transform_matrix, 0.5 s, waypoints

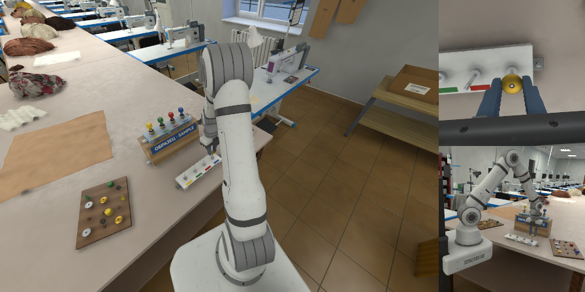R 522 -117 82, -1 0 -100, 30 -95 0, 27. Base. Camera -5 113 730, 61 -32 -73, -46 -89 0
matrix: 0.954 0.298 -0.006 0.522 0.298 -0.954 0.002 -0.117 -0.005 -0.004 -1.000 0.082; gripper: 0.027
base: 0.000 0.000 0.000

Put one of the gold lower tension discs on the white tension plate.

matrix: 0.954 0.298 -0.006 0.522 0.298 -0.954 0.002 -0.117 -0.005 -0.004 -1.000 0.049; gripper: 0.016
